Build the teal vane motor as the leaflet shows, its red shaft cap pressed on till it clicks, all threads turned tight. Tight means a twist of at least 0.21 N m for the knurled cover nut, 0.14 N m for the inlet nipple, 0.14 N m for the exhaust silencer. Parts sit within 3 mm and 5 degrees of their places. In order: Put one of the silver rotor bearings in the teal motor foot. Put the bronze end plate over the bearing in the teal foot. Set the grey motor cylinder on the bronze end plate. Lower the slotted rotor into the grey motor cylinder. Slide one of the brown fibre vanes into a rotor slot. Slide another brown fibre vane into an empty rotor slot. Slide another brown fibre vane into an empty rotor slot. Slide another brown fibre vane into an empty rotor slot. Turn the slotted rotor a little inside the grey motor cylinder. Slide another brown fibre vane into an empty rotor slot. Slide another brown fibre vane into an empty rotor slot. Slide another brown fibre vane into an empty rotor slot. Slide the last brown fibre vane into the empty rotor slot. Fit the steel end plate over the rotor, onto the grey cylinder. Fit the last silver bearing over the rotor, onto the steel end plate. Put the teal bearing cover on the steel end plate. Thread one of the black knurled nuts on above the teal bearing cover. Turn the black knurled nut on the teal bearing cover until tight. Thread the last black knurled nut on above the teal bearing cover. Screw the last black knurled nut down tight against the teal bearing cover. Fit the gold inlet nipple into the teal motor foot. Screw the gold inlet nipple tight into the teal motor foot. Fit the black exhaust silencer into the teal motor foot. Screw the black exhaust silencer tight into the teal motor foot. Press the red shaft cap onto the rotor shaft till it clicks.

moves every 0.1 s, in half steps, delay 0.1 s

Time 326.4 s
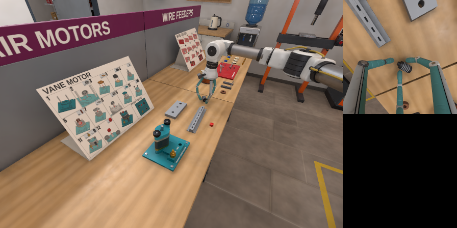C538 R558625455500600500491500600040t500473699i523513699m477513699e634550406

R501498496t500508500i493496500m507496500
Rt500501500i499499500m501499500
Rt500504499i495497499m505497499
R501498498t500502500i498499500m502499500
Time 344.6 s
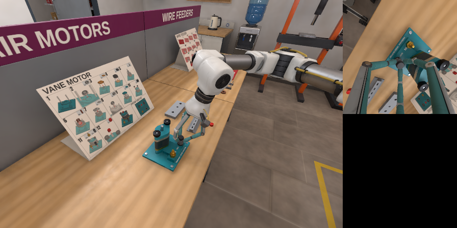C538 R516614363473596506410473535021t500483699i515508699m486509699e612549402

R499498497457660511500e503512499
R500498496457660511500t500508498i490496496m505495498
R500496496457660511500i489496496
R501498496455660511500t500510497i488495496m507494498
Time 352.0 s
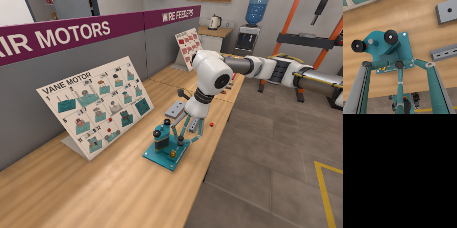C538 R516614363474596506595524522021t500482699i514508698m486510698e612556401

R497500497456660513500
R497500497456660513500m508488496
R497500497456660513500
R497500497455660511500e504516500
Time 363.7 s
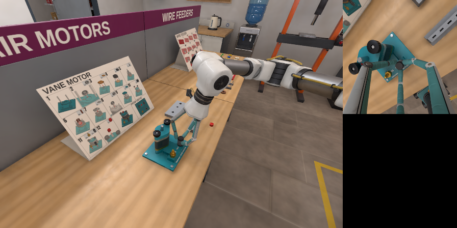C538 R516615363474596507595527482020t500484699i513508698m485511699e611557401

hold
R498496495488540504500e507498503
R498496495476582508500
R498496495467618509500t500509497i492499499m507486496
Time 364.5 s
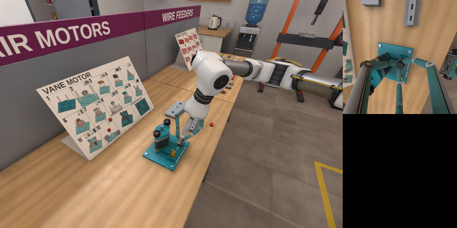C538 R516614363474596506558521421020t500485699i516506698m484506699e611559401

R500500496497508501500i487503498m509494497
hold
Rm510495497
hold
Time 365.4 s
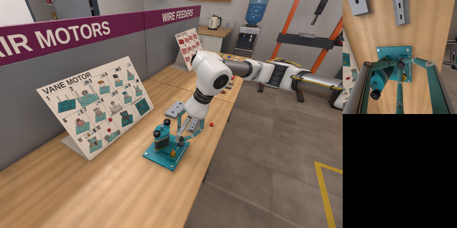C538 R516614363473596506538516409020t500486699i517504698m485509699e611560401

R500500494474596507500t501505499m509490496
R498500493483556504500t501506498i484508497m507487495
R498500493t501506498m506485495
hold
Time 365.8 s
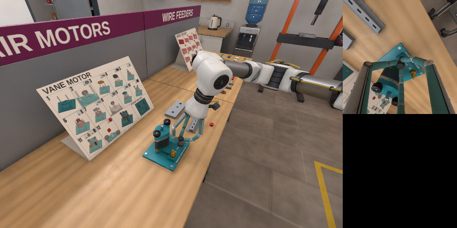C538 R516614363474596507484502401020t500486699i518499698m488513699e611561400

Rt501506498m505485496
hold
R496498494499500497500t501505499i492501499m505491498
R491498496495500479500t500502500i496503500m501496499
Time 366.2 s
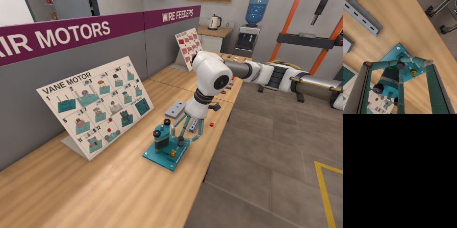C538 R516614363474596506481501402020t500486698i517499698m488512698e611562400

R486496497492492460500t500499500i500501500m499500500
R488496498496456460500i501502500m498501500
R491496495504412472500t500498500i501502500m498502500
R498494495509376486500t500498500i501503500m498502500
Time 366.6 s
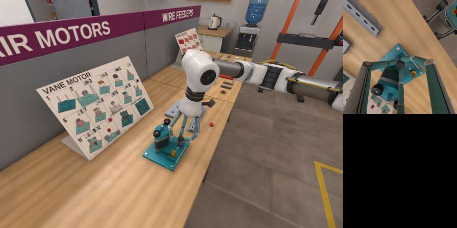C538 R516615363488599503485501401024t500484699i520498698m487513698e602561398

R501496496510366495500t500499501i496511502m499495501
R503496499508398497500t500499500
Ri497507501m501495501
R501498496503476499500t500505499i492499498m505497499
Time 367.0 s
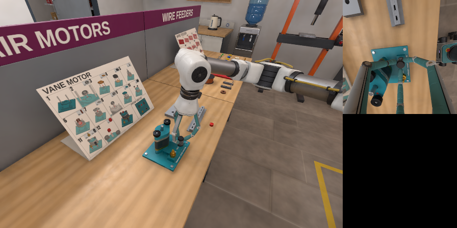C538 R515614363493600502548505412025t500482700i519508700m485510699e600559397

R501498496t500517495i479489492m519489492
Rt500526490i466482484m531482484
Rt500526489i464480482m534481482
Rt500523490i466482484m532483484
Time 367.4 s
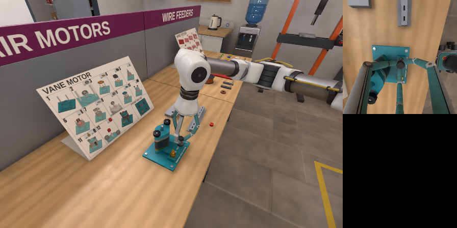C538 R516615363494600502557505418018t500486698i516508699m487507699e600559397

R501496496499502502500t500522491i467482485m531484485
R501496496497516501500
R501496496497532501500i467482484
R501496496497546501500
R501496496497552501500
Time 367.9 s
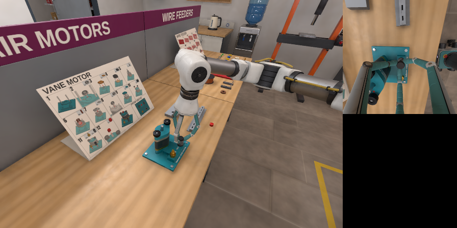C538 R515615363493600501552505415018t500486698i517507699m487508699e600559397

R501496496497554501500i464485484m529481485
R503496497497554501500i463488484
R503496497497554501500i462491484m526479485
R505496498496554500500i461493484m523478486
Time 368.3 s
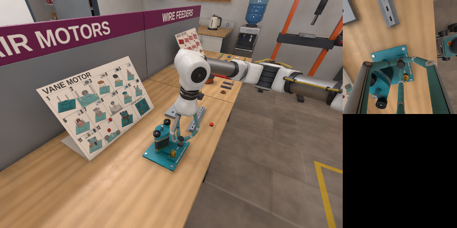C538 R515615363493600502526503404019t500486698i519503699m491510698e600560397

R505496498496554500500i460494485m521476487
R506496496496552500500i459495485
R506496496498540499500i459496484m521475486
Ri458497484m520474486
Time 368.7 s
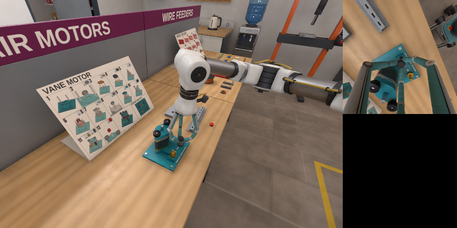C538 R515615363493600501498501400019t500487698i520503699m492511698e600561397

Ri458498484m519472486
Ri457499484m519471486
Rt501522491i456500483m520470485
hold
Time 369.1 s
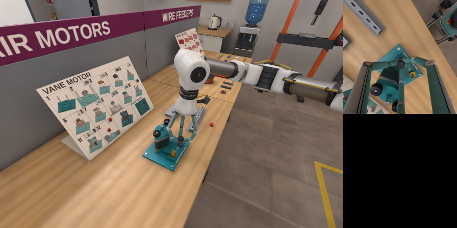C538 R515615363494600502488501401019t500487698i520503699m492512698e600561396

Rt501517494i467495488m519482490
Rt500506498i489499497m505492497
Rt500499500i500501500m499500500
Rt500499500i501501500
R502496494t500499500i502502500m498500500
Rt500499500i502502500m498500500
Rt500496500i503504500m494502500
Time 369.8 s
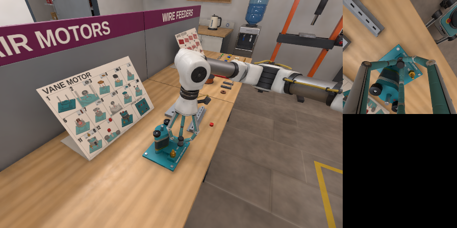C538 R516614363494600502488501401024t500483698i521503699m489513699e600561396

Rt500494501i500505501m492501501
Rt500494501i499505501m493500501
Ri499504501m496498501
R501492498i499503500m498499500
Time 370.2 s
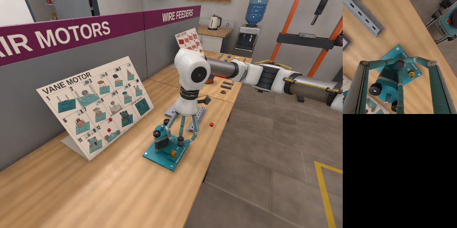C538 R516614363494600502488501401035t500476699i522510700m481513699e599561396

R501466498
R501436498t500502500i497500500m501498500
R503418499i495498499m504497499e494456504
R509416504t500510498i486492496m513492496e505442510
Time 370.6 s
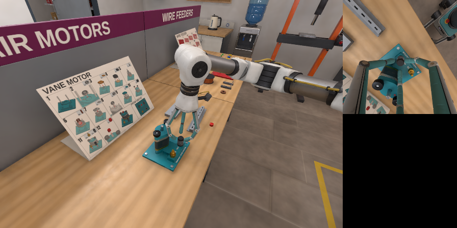C538 R516609363494600502488501401033t500477699i520511700m480512699e599560396

R536430529t500517494i478487491m522487491e536444522
R567446560501500498500t500499501i504502502m496502502
R597470588499500497500t500491503i512507504
R615490604498500495500
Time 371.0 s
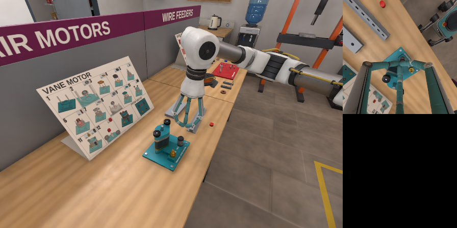C538 R521599368494600502488501401014t500484698i511506697m489506697e603551399

R623510611498500493500
R623526611498500493500
R620542608498500493500
R612554600498500493500
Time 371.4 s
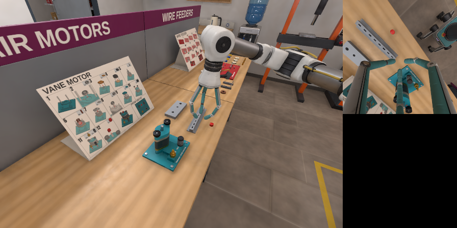C538 R540601386496600501488500401030t500478699i518511699m482511700e623550405

R595566583
R574572564500500496500
R547574539
R524568520
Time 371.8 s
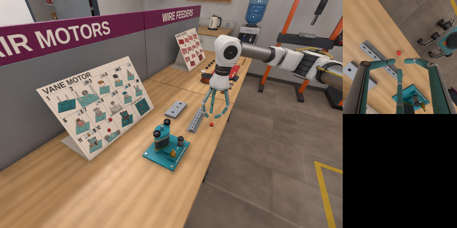C538 R554611399499600500488499401030t500478699i518511699m482511700e642550406

R511546506
hold
hold
R501500496
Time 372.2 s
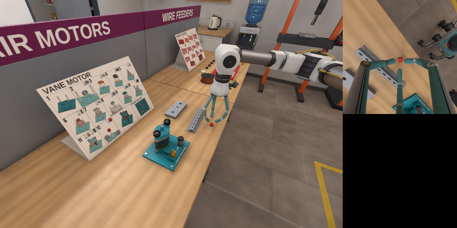C538 R557619401500600500488500401030t500478699i518511699m482511700e645551405

hold
hold
R503510497501500498500
R505520498
R505530498
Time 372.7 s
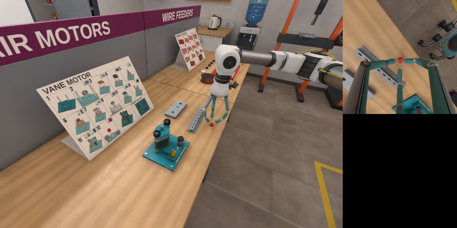C538 R557620401500600500488500401030t500478699i518511699m482511700e646551405

R504532500
R503530499
R503524499
hold
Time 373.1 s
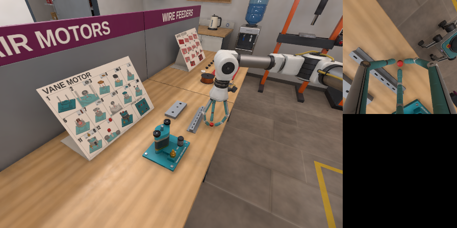C538 R557625401501600500488500401030t500478699i518511699m482511700e646553405

hold
hold
Rt500502500i498499500m503498499
R500498496t500508500i494496500m505497499
R500500496t500505500i497498500m505497500
